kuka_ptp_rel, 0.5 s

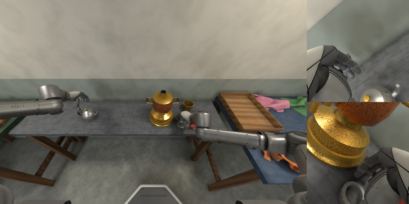R joints 35 58 -73 118 13 -52 69, 554 -197 28, 3 1 -100, 94 34 3, 66, tips 12 11 134, 25 93 135, 6 94 135, -11 94 131. L joints 59 85 -91 104 44 -27 64, 637 483 131, 0 0 -100, -100 3 0, 75, tips 11 -6 134, 25 -97 136, 6 -96 136, -11 -97 131. Torso joints 704. Base. Head 0 46. Camera 136 1 684, 69 0 -72, 0 -100 0

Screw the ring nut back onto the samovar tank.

R: PTP_REL {A1 -0.76, A2 -0.75, A3 -0.02, A4 -1.28, A5 -0.86, A6 0.74, A7 -0.06}
R: GRIP(64.7)
R: SET_thumb({thumb_x 1.5, thumb_y 1.3, thumb_z 0.1})
R: SET_index({index_x 0.2, index_y -2.6, index_z 0.0})
R: SET_middle({middle_x 0.0, middle_y -3.5, middle_z 0.0})
R: SET_ring({ring_x 0.0, ring_y -3.1, ring_z 0.0})
L: GRIP(79.6)
L: SET_thumb({thumb_x -0.7, thumb_y 4.7, thumb_z 0.1})
L: SET_index({index_x 0.4, index_y -3.8, index_z 0.0})
L: SET_middle({middle_x 0.0, middle_y -5.4, middle_z 0.0})
L: SET_ring({ring_x 0.0, ring_y -5.3, ring_z 0.0})
